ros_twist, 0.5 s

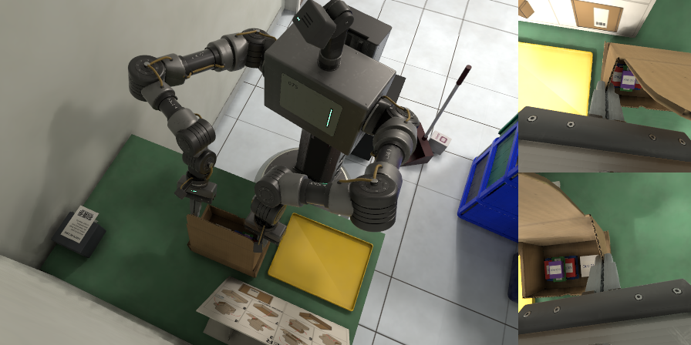R 592 -105 183, 49 16 -86, 34 -94 2, 2. L 539 121 183, 18 5 -98, 13 -99 -2, 2. Base. Camera 795 307 1310, -35 -27 -90, -60 80 -1

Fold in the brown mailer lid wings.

right_twist: {linear: {x: -0.064, y: -0.008, z: -0.079}, angular: {x: 0.18, y: -0.57, z: -0.16}}
right_gripper: {position: 0.000}
left_twist: {linear: {x: -0.063, y: -0.022, z: -0.079}, angular: {x: 0.13, y: -0.81, z: 0.14}}
left_gripper: {position: 0.001}
cmd_vel: {linear: {x: 0.000, y: 0.000}, angular: {z: 0.000}}
